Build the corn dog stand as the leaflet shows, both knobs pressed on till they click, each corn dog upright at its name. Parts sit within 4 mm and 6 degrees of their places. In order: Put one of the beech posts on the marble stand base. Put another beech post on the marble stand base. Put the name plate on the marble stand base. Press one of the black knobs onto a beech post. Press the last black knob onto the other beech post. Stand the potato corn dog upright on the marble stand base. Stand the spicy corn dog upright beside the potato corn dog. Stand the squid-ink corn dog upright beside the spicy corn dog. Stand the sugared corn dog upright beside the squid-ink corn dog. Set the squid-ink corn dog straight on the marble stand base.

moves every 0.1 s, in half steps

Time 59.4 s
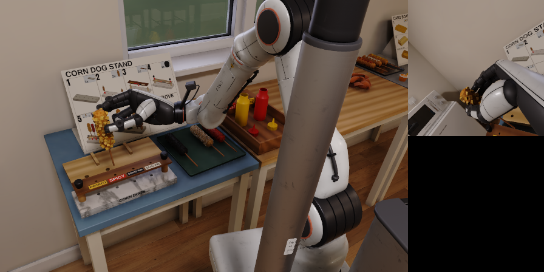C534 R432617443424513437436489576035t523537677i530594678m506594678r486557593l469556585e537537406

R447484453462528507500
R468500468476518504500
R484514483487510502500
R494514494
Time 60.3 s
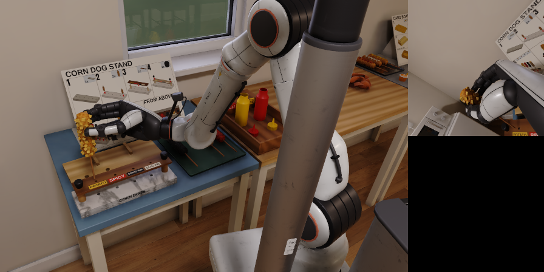C534 R425618438416501446446500584035t523537677i530594678m506594678r486557593l469556585e532536400

R506506499504500500500
R507512500506500501500
R506514501503500502500
R503514499
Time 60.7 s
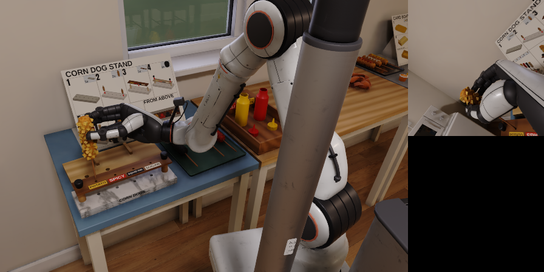C534 R426621438416502446446497584035t523537677i530594678m506594678r486557593l469556585e531537402

R503512499
R504510498
hold
hold
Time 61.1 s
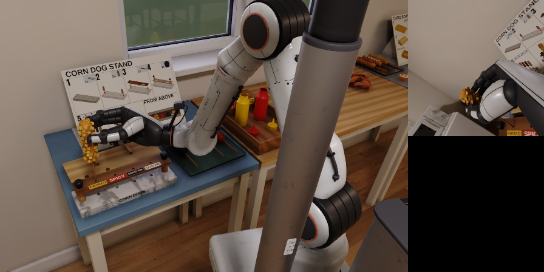C534 R426623438416502446446497584035t523537677i530594678m506594678r486557593l469556585e530539404

hold
hold
R503510499
R503526499501500503500
R504538500
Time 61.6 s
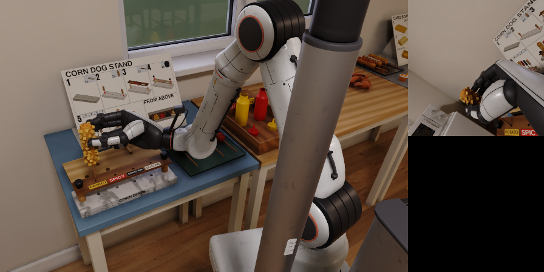C534 R426627438416502446446497584035t523537677i530594678m506594678r486557593l469556585e528540406

R506546499501500503500
R506542499
R506534499
R504524500
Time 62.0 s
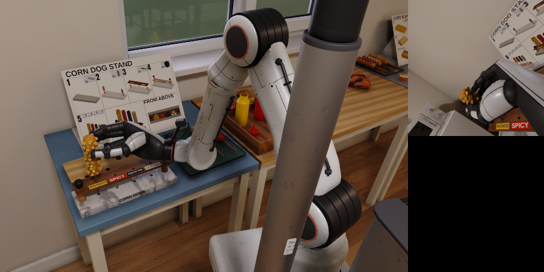C534 R427636438416501446446496584035t523537677i530594678m506594678r486557593l469556585e523546413

R503516499
R501510498
R502508497
hold
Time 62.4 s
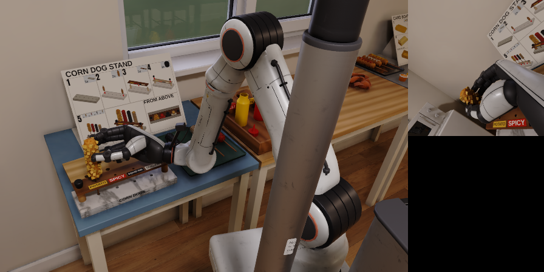C534 R426639438416501446446496584035t523537677i530594678m506594678r486557593l469556585e522548415

hold
Rt497490500i500509500m500509500
Rt496482498i499508499m500507498
R503500499t496480498m501507498
Rt498491499i500506500m500507500
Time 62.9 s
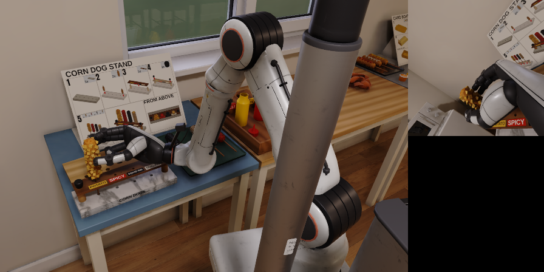C534 R426639438416501446446496584058t520522676i529602677m506601676r486557593l469556585e522549415

Rt500505501i501503501m500505502
Rt501510501m499502502
Rt501509501
Rt500505500i500499500
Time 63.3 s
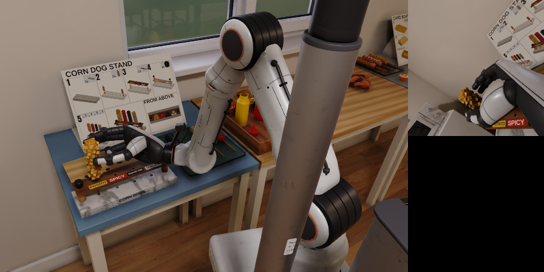C534 R426639438416501446446496584055t520528677i530605678m506605678r486557593l469556585e522549415

hold
hold
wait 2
R520494510t501504500i504497500m504495500
R539492524498498499500
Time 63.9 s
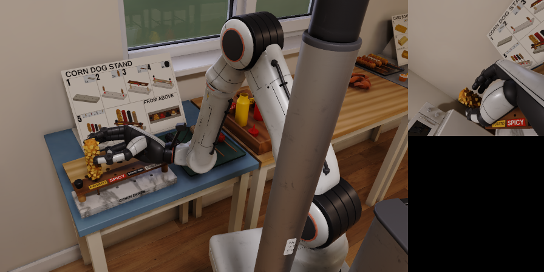C534 R428639439416501446446496584051t520531677i531604678m506603678r486557593l469556585e523548415

R557492545493490493500t501504500i503497500m502495500
R563496558482478487500t501503500i501496500m500496500
R557504564473466479500i500496500
R547512565467458473500t501500500i500501500m500499500
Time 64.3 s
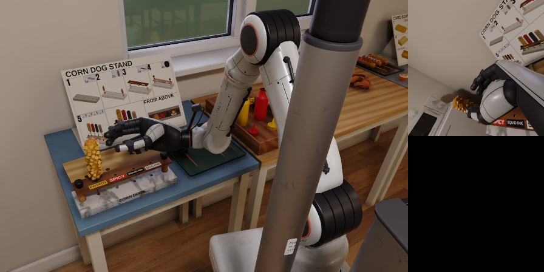C534 R440638450425501434434512574041t521535677i534598678m509597678r486557593l469556585e532549421

R544514565468458468500t501506499i499499500m500497499r500500499l501500499
R545514568467458466500t500501500i500499500m501500500r500500501l501500500
R546512566469462459500t500503499i500498500m500498499r499500500
R546510566473466453500t499497500i500499500m500501500r500500501
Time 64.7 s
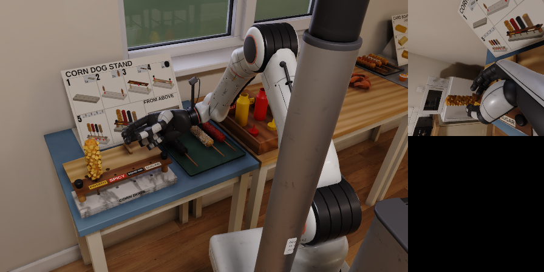C534 R451642464449497414424547544037t522538676i534598678m509596678r486557594l470556584e535559433

R547504565480470450500
R546500562484476446500t500498501
R546496562489480442500
R546492559493484439500
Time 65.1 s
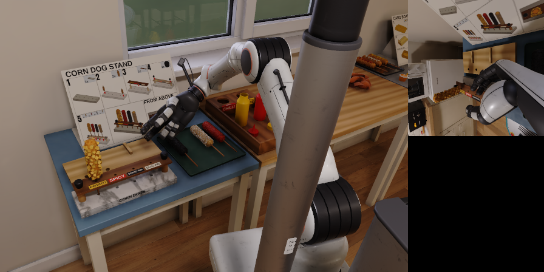C534 R463643478464503407445581523040t521536677i533597678m509596677r486557594l470556585e535569441

R544492558500488439500
R545490556506492440500
R545490556512498439500
R544490554516502440500
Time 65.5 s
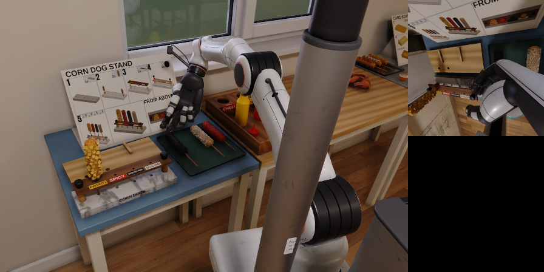C534 R474642492473521406489596525039t521536677i533597678m509597677r486557594l470556585e532579445

R542488550522506445500
R541490547528510447500
R542492543532512449500
R540496541535512451500
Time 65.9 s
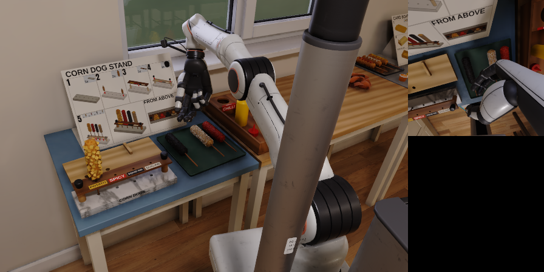C534 R484642504479550416531585543039t521536677i533597678m509597677r486557594l470556585e529582445

R542502543540514454500
R541508540543516458500
R541514540548518461500
R540522539552518466500
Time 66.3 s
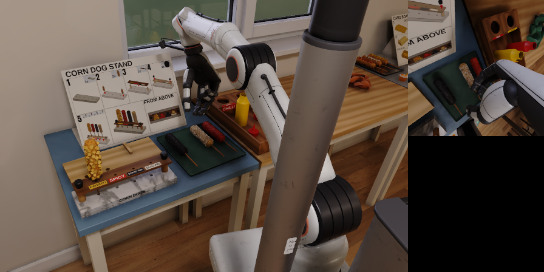C534 R494646516489578439561554558039t521536677i533597678m509597677r486557594l470556585e527570438

R539528536556518471500
R538534533559518473500
R535536531557518477500
R533538530556518478500
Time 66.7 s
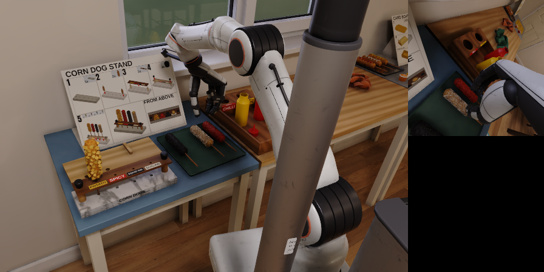C534 R504654527500597477577514562039t521536677i533597678m509597677r486557594l470556585e527557428

R529536525550516480500
R523534519541512483500
R516534512525506490500
R510532504512502496500
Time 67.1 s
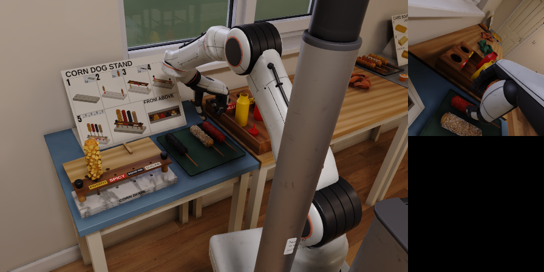C534 R509661534510599506583488555039t521536677i533597678m509597677r486557594l470556585e525557426

R504518498
R499504497501500498500
hold
hold
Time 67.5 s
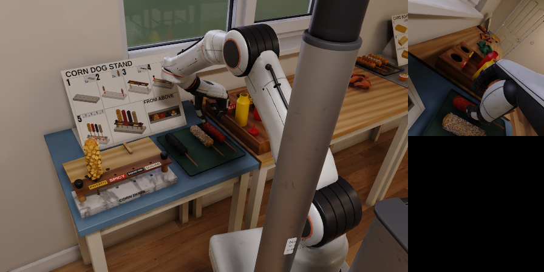C534 R510664534512599508583486554039t521536677i533597678m509597677r486557594l470556585e524558427

R501520498
R501542498502498501500
R501544498
R501524498
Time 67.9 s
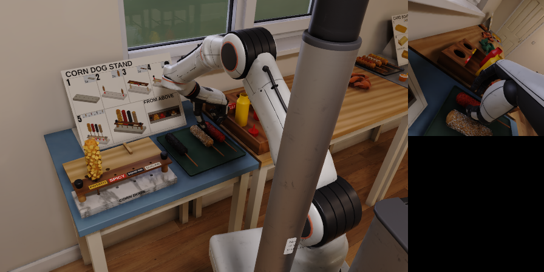C534 R509671534511599508583486555039t521536677i533597678m509597677r486557594l470556585e523560428

R502514497
R504508498
R506504501
R508502503
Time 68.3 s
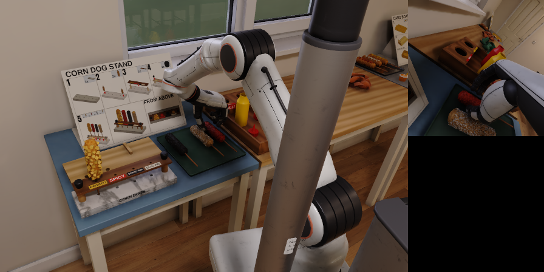C534 R510673534511599508583486555039t521536677i533597678m509597677r486557594l470556585e523561429

R510504504
R510506504
hold
hold
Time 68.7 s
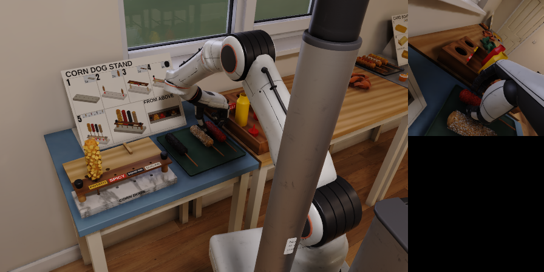C534 R511675535511599508583486555039t521536677i533597678m509597677r486557594l470556585e523562430

hold
Rt501509500i497493501m497493501
hold
Rt501509500i497493500
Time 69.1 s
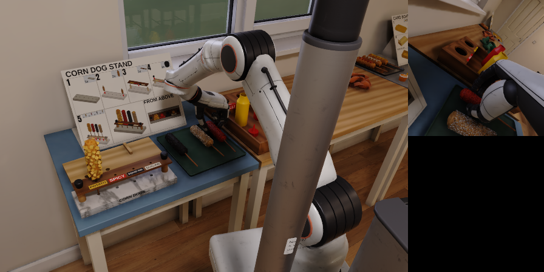C534 R511675535511599508583486555030t522541677i531593679m506592679r486557594l470556585e523562430

Rt500507499i498491499m499497499
Rt501510498i498488497m499496498
Rt501513497i499487497m499495498
Rt502515496i499485496m500495498
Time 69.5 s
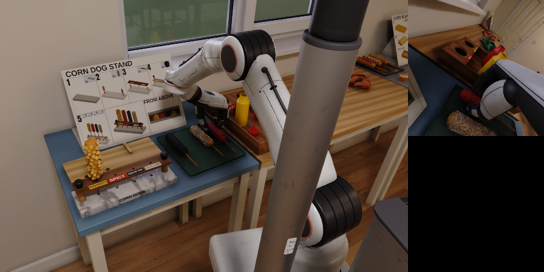C534 R511674535511599509583486555028t521541678i529591679m505590678r486557594l470556585e523562430

Ri500485496m501495498
Rt501516496
hold
hold
R501478498
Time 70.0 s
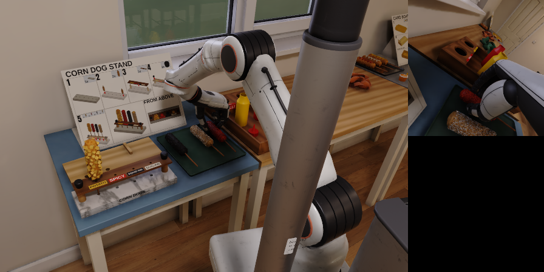C534 R511674535511599509583486555027t522541678i530590679m506589677r486557594l470556585e523562430

R499454494499498502500
R487428480500484504500
R473416460497466508500
R460410442498452511500
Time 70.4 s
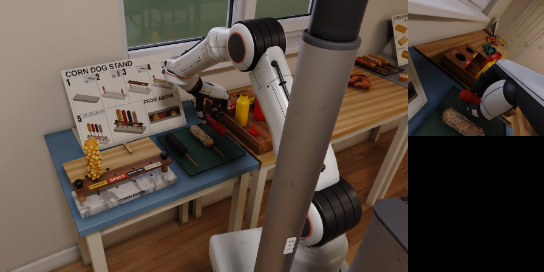C534 R507661531507599509575489565026t521541678i530589679m506589677r486557594l470556585e527550421

R454420434497446512500
R448426428496442514500
R447424427496440514500
R448422428495440516500
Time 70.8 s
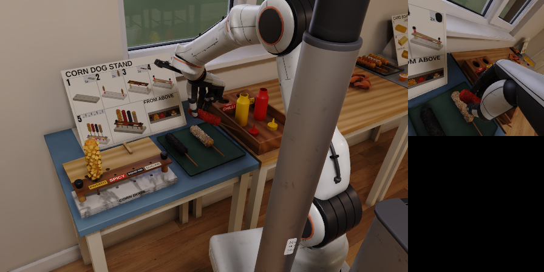C534 R495645515495600508542495591026t520541678i530589679m506589677r486557594l470556585e538534400

R446422428494438517500
R452436437494448517500
R460450447494458517500
R462454451493462519500
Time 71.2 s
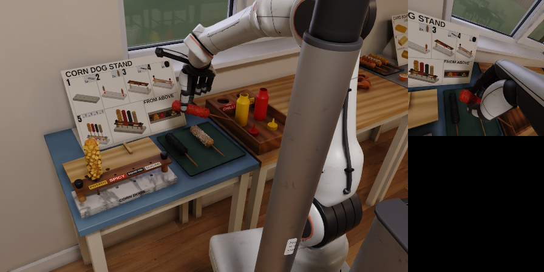C534 R484631501482598500503500600026t520541678i530589679m506589677r486557594l470556585e548528385

R465460455492468521500
R465466455491472522500
R465470455491474525500
R466472456492476528500
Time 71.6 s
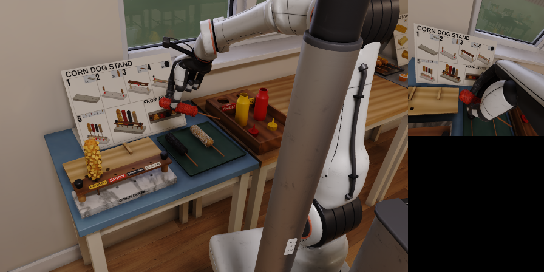C534 R475623490469595491481503598026t520541678i530589679m506589677r486557594l470556585e552527379

R466476456491480530500
R465478455489482533500
R466482456488482535500
R463486453486484538500
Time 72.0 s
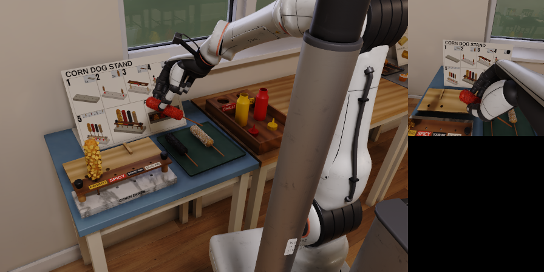C534 R467619480451585479466504594026t520541678i530589679m506589677r486557594l470556585e554526377

R461492450483488543500
R458496446479490548500
R454498438477488556500
R449502435475490560500
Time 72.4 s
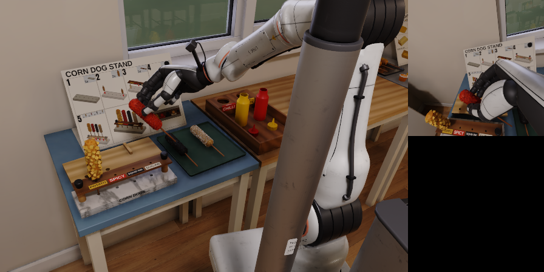C534 R456617466429560463456504590026t520541678i530589679m506589677r486557594l470556585e553527380

R447504434473490563500
R447504434471490562500
R452504444473492554500
R462506455480494544500
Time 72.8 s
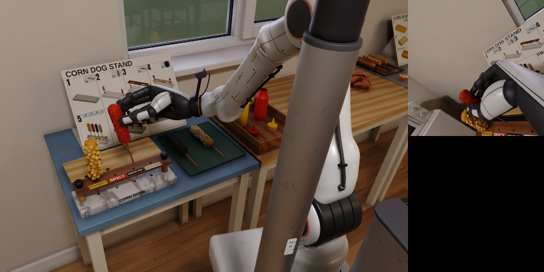C534 R444616451416519450449500586026t520541678i530589679m506589677r486557594l470556585e545531394

R476516471485496531500
R488522485491496518500
R498514496495498508500
hold
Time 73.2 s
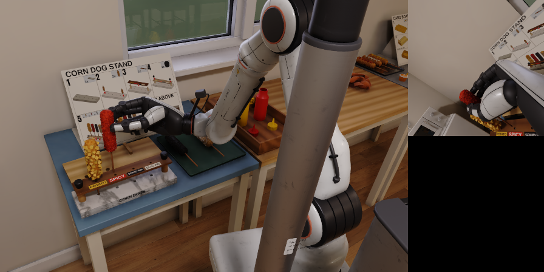C534 R440619446415503447447498585026t520541678i530589679m506589677r486557594l470556585e538536404

R503498499
hold
hold
R502500501499500497500
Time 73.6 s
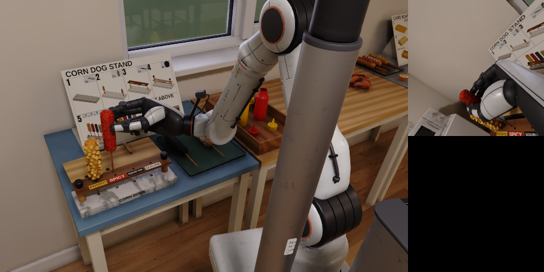C534 R440620447415503447447499585026t520541678i530589679m506589677r486557594l470556585e538536404

R501504503496500495500
R502506501498500496500
R503510499
R503510499
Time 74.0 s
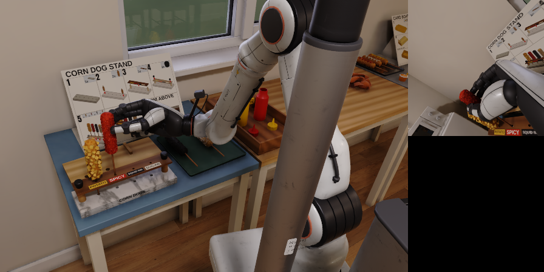C534 R440622447415504447447501585026t520541678i530589679m506589677r486557594l470556585e538536404

R503508499
R503504499
hold
hold
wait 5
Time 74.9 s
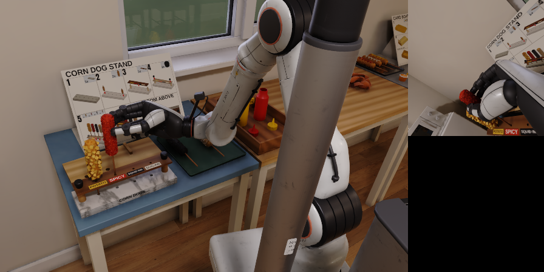C534 R440623447415504447447501585026t520541678i530589679m506589677r486557594l470556585e538537406

R503510499
R503526502499500502500
R502540504
R502546504497500501500
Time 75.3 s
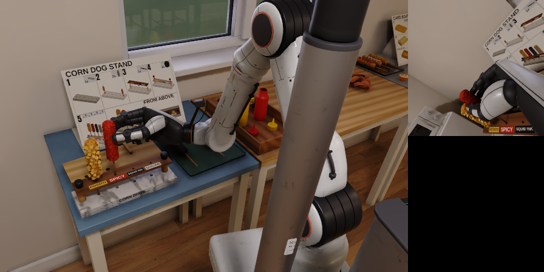C534 R440630448416503447447501585026t520541678i530589679m506589677r486557594l470556585e535540410

R503542502
R503532499
R504524498
R503516499
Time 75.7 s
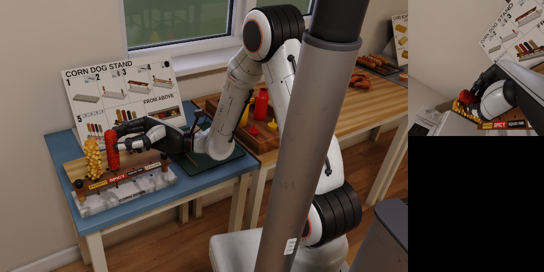C534 R440637448416503447447502584026t520541678i530589679m506589677r486557594l470556585e532545416

R503512499
R501506498
R501502498
hold
hold
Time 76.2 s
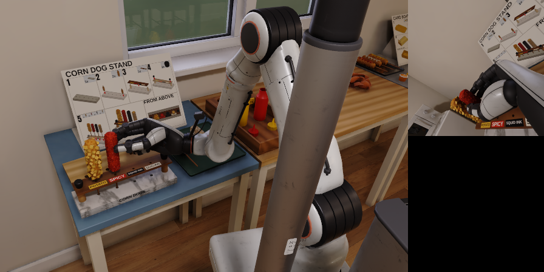C534 R440638448416503447447502585026t521541678i530589679m506589677r486557594l470556585e531546418

Rt497484499i500507500m500507499
Rt498483499i499507500m501507499
Rt498482499i498507500m501507499
Rt499494499i500508499m500510500
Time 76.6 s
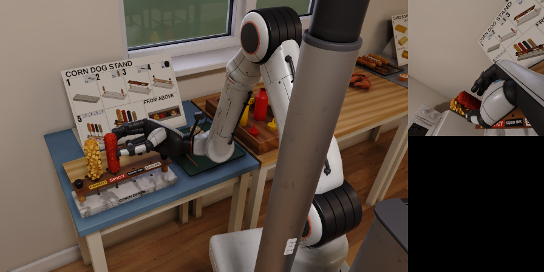C534 R440638448416503447447502585050t518524677i529595679m507596676r486557594l470556585e531546418

Rt500505500i501506500m499506502
Rt501509500i501504500
Rt501508500
Rt501505500m500499500
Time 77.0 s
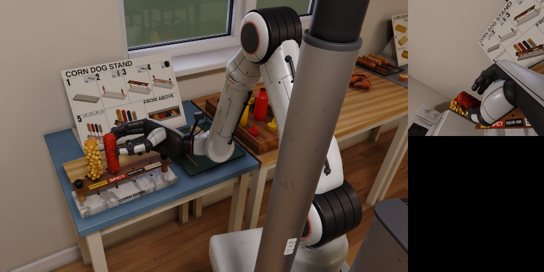C534 R440638448416503447447502585047t519532676i530600678m506601678r486557594l470556585e531546418

hold
hold
R504498498
hold
R504498500t502499500i504500500m503499500
